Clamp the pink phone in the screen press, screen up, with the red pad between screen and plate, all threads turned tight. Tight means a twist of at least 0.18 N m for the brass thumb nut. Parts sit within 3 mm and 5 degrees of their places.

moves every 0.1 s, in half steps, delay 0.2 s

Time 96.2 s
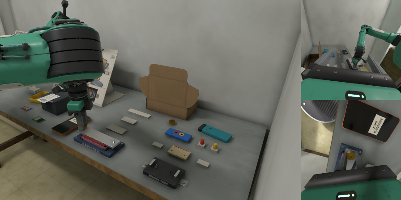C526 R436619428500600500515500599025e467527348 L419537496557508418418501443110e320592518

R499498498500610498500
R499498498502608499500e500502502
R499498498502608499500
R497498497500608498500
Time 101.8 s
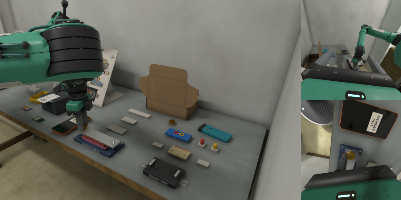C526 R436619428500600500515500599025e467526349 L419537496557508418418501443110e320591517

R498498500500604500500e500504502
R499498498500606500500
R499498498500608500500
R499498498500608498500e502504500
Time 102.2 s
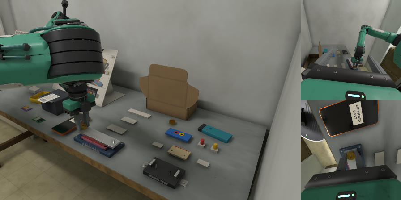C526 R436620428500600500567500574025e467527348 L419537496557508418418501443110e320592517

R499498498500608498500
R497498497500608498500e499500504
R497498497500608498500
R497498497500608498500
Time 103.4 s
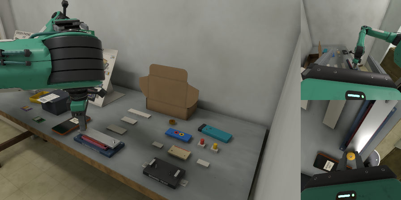C526 R437620428500600500507500400025e467529347 L419537496557508418418501443110e319591517

R496500499500608500500
R496500499500600500500
R496498499500564500500
hold
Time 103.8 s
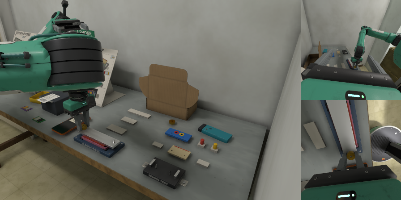C526 R437620428500600500434500425025e467530347 L419537496557508418418501443110e320592517

R496498501500504500500
hold
hold
R496498501500500500513
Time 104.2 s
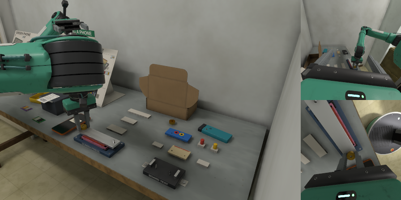C526 R437620428500600500421500439025e467531346 L419537496557508418418501443110e320592518

hold
hold
hold
R499500498500492500500
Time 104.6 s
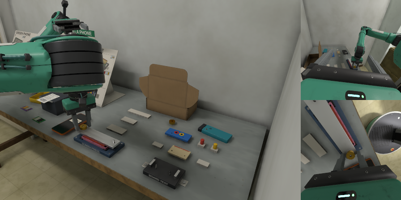C526 R436620428500600500421500439038e467531347 L418537497557508418418501443110e320592518

R499500498500456500500
R499498498500416500500e498494508
R500498498500394500500
R500498498500392500500
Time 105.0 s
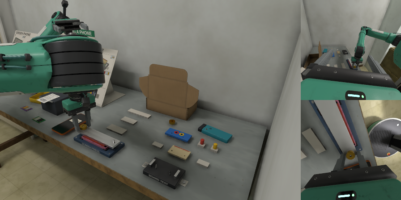C526 R436620428500600500435500424038e467531347 L419537496557508418418501443110e320592518

R499498498500392500500e499498506
R499498498500392500500
R498498500500390500500
R499498498500390500500e499496504
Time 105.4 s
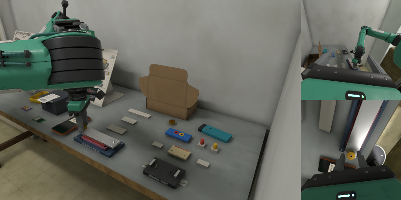C526 R436620428500600500508500400038e467530347 L419537496557508418418501443110e320592518

R500498498500392500500
R500498498500392500500
R498500500500392500500e499496506
R498498500500390500500
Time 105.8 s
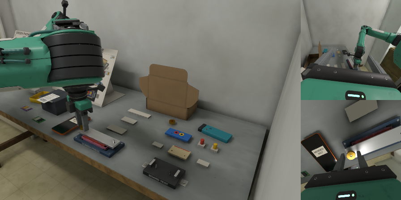C526 R436620428500600500576500435038e467528348 L419537496557508418418501443110e320592517

R498498500500392500500
R499498498500392502500e499498504
R499500498500392502500
R500498498500392500500
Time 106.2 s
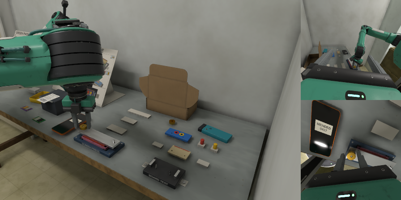C526 R436620428500600500600500508038e467528348 L419537497557508418418501443110e320592518

R500498498500392500500e499498504
R499498498500390500500
R499498498500390500500
R499498498500392502500e499498504
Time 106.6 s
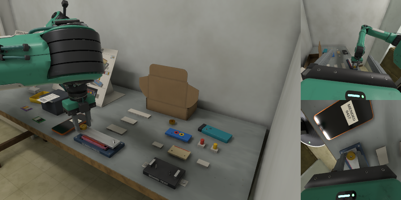C526 R436620428500600500565500576038e467527349 L419537496557508418418501443110e320592518

R500498498500392502500
R500498500500392500500
R499500498500392500500e501500502
R499498498500398500500
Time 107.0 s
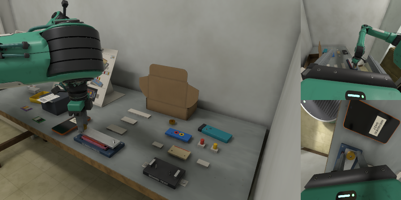C526 R436620428500600500492500600038e467526349 L419537496557508418418501443110e320592518

R499498498500434500500
hold
hold
hold
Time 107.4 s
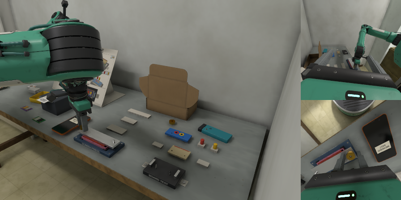C526 R436620428500600500438500579038e467526349 L418537496557508418418501443110e319591517

hold
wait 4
R499498498500500500462
hold
hold
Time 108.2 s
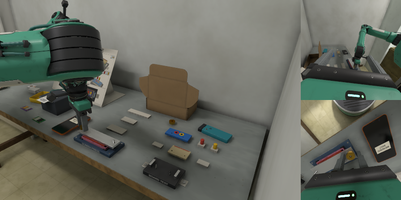C526 R436620428500600500439500579038e467526349 L419537496557508418418501443110e319591517

hold
R499498498500522500500
R499498498500562500500
R499498498500594500500e500502500
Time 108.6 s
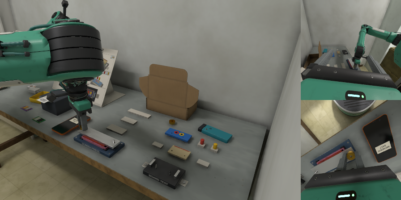C526 R436620428500600500440500580025e467526349 L419537496557508418418501443110e320591517

R499498498500606500500
R499498498500608498500
R499498498500606498500e499502504
R499498498500606498500
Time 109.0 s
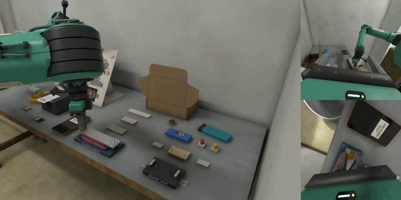C526 R436620428500600500502500600025e467526349 L418537497557508418418501443110e320591517

R499498498500606498500
R499498498500608498500e500504502
R499498498500608498500
R497498497500606498500
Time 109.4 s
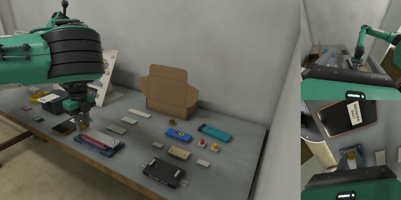C526 R436620428500600500571500571025e467527348 L419537497557508418418501443110e320591517

R497498497500606498500e502504499
R497498497500606498500
R497498497500606498500e499502504
R497498497500606498500
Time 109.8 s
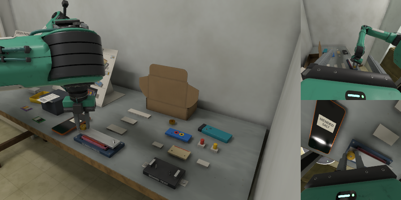C526 R437620428500600500600500501025e467528348 L419537497557508418418501443110e320591517

R497498497500608498500
R497498497500608498500e502502500
R497498497500606498500
R497498497500606500500
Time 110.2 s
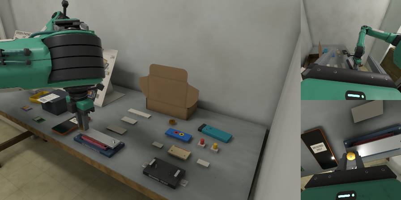C526 R437620428500600500572500431025e467529347 L419537497557508418418501443110e320592518

R495498497500606500500e500508502
R495498497500584500500
R495498497500544500500
hold
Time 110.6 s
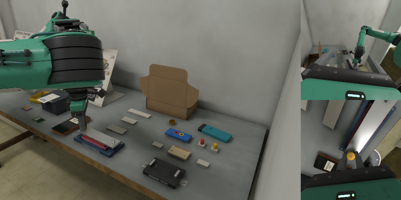C526 R437620428500600500507500400025e467529347 L419537496557508418418501443110e320591517

hold
R497498497500504502518
hold
R499498498500502500500
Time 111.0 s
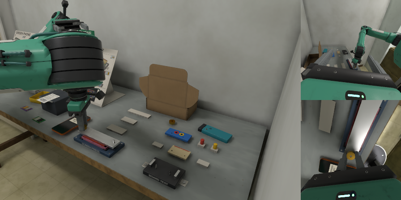C526 R437620428500600500496500400026e467529347 L419537496557508418418501443110e320591517

hold
R500496500
R500474500
R502452500500498500500
R518444502501488494500
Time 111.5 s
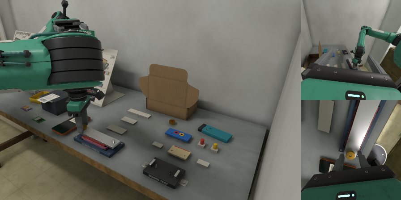C526 R436620428500600500495500400043e467530347 L419537496557508418418501443110e320591517

R538450503502476490500
R560460506503468488500e496470489
R576472508503464486500e499480485
R593484508504464484500e500490482
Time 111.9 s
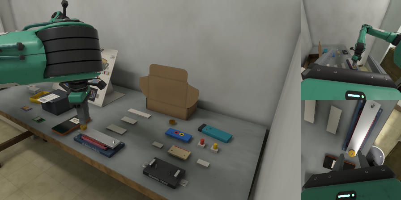C526 R440610428503600501503501400043e467524345 L418537496557508418418501443110e320591517

R601492508504464484500
R599496507504464484500
R595496508504464484500
R593498508506464485500
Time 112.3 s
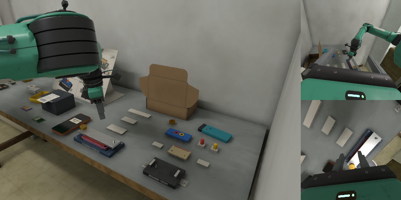C526 R459606430513599505529502404043e467521341 L418537496557508418418501443110e320591517

R591498507507464487500
R590496509509464488500
R590496509511464488500e502514484
R588498509511464488500e501514486
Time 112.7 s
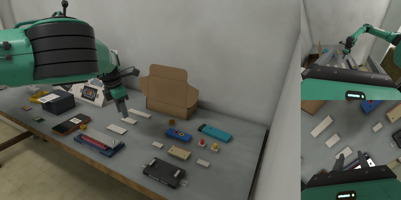C526 R478606433520597513553501415043e467523336 L419537496557508418418501443110e320591517

R588498509511464488500e502518492
R588498511511464488500
R588496511513464489500
R584498512514464491500
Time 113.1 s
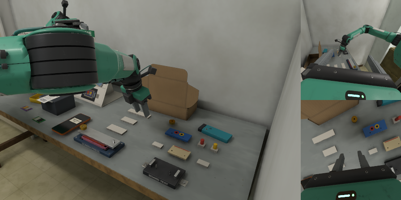C526 R498606435522594526573501432043e468526333 L419537496557508418418501443110e320591517

R579502515514464491500
R567512520514462493500
R553524527514462493500
R539536534516464494500
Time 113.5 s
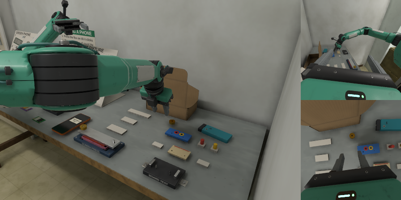C526 R516606438520589540588501453043e468533333 L419537496557508418418501443110e320591517

R526540537514466495500
R512538534511472496500
R504532528509480496500
R499518514
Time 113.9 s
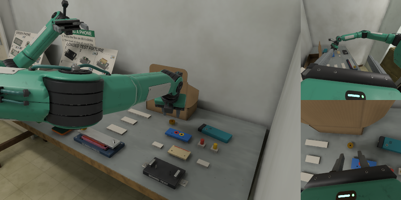C526 R526613444511584553597501478043e468545340 L419537496557508418418501443110e320591517

R497504503502496499500
hold
R498498500
hold
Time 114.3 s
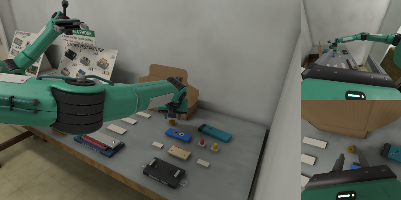C526 R526617448507582557599500487043e467551344 L419537496557508418418501443110e320591517

hold
hold
hold
R496496499
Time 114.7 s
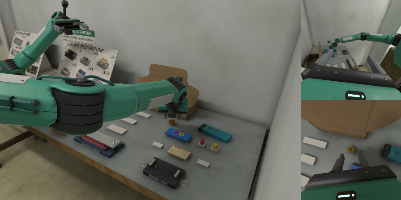C526 R526617448507582557599501487043e467551344 L419537496557508418418501443110e320591517

hold
R498496500
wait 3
R500510510
R501524521
R500534527
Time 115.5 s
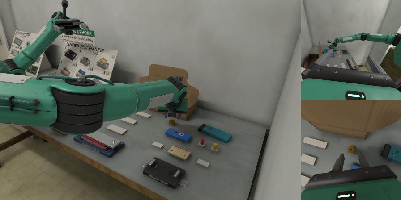C526 R526617448507582557599500487043e467551344 L419537496557508418418501443110e320591517

R501532523
R502526519
R501520515
R498510510
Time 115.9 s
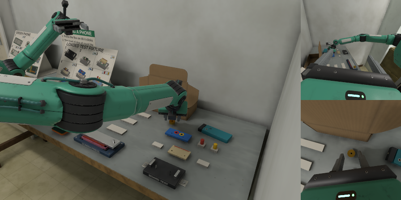C526 R527623453507582557599501488043e465555352 L419537497557508418418501443110e320591517

R498502501
R499498498
hold
R498496500500500500460
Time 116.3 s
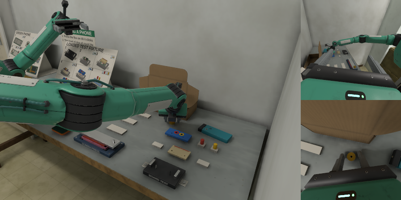C526 R527626456507582557599501487043e463558356 L419537496557508418418501443110e320591517

R496498499500500500460
R496498499500500498469
hold
R499494498
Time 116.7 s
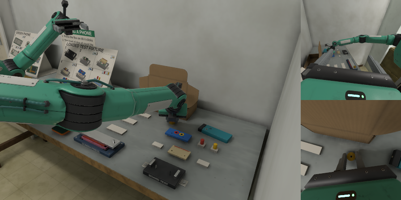C526 R528626456507582557599501487027e463558356 L419537496557508418418501443110e320591517

R497476497500494500500
R495454497500488500500
R489434495500478500500
R482428490500468502500
